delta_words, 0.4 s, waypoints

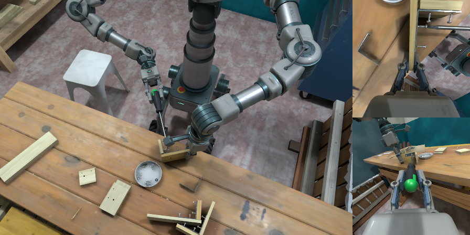R -61 773 550, 23 -2 -97, -96 16 -23, 30. L 59 797 336, -16 99 -4, -22 0 97, 8. Base. Camera 1574, 2 86 51, 100 -2 0

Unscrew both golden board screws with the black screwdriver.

R down 3 near 1 tipaway 13 ccw 1 tipright 51 close 30 L left 1 away 1 tipaway 0 close 8 B500500500
